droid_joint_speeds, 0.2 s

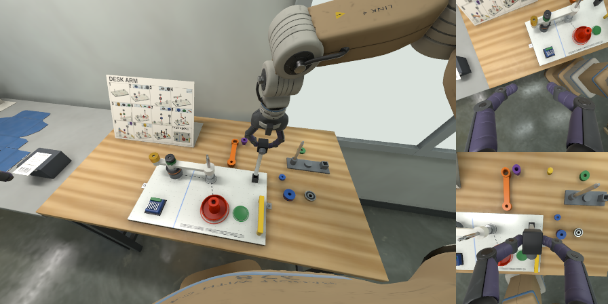R joints 119 20 -115 104 -72 11 -76, 427 -204 1052, 18 -8 -98, -38 -92 0, 25, tips 0 -20 145, 0 21 146. L joints 150 61 -118 115 -84 31 -166, 357 358 1189, 23 -19 -95, -64 -77 0, 50, tips 0 34 146, 0 -33 147. Torso joints 567. Base. Head -13 49. Camera 94 -16 1433, 64 -15 -75, -22 -98 0

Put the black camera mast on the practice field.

[-0.14, -0.06, -0.05, 0.01, 0.04, -0.13, 0.06, 0.92, 0.000, 0.000, 0.000, 0.000, 0.000, 0.000, 0.00, 0.00, 0.00, 0.00, 0.00, 0.00, 0.00, 0.60, 0.000, 0.000, 0.000, 0.000, 0.000, 0.000, 0.000, 0.000, 0.000, 0.00, 0.00, 0.00]
